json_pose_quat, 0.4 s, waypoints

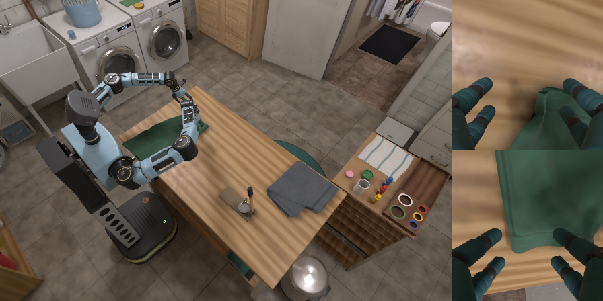R 577 -55 102, 24 16 -96, -4 99 16, 55, tips 19 -36 131, 19 36 131, -19 36 131, -19 -35 131. L 660 143 88, 30 -12 -94, 19 -96 19, 78, tips 19 47 131, 19 -47 131, -19 -47 131, -19 47 131. Base. Camera -22 -937 1334, 40 41 -82, 72 -69 1
{"right": {"position": [0.577, -0.055, 0.102], "rotation": [0.123, -0.009, 0.989, 0.081], "gripper": 0.055, "thumb": [0.019, -0.036, 0.131], "index": [0.019, 0.036, 0.131], "middle": [-0.019, 0.036, 0.131], "ring": [-0.019, -0.035, 0.131]}, "left": {"position": [0.660, 0.143, 0.088], "rotation": [0.079, 0.980, 0.108, 0.146], "gripper": 0.078, "thumb": [0.019, 0.047, 0.131], "index": [0.019, -0.047, 0.131], "middle": [-0.019, -0.047, 0.131], "ring": [-0.019, 0.047, 0.131]}, "base": [0.000, 0.000, 0.000]}

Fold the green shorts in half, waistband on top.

{"right": {"position": [0.656, -0.066, 0.076], "rotation": [0.133, -0.006, 0.988, 0.076], "gripper": 0.056, "index": [0.019, 0.035, 0.131], "ring": [-0.019, -0.036, 0.131]}, "left": {"position": [0.665, 0.085, 0.087], "rotation": [0.071, 0.988, 0.024, 0.133], "middle": [-0.019, -0.048, 0.131], "ring": [-0.019, 0.048, 0.131]}}
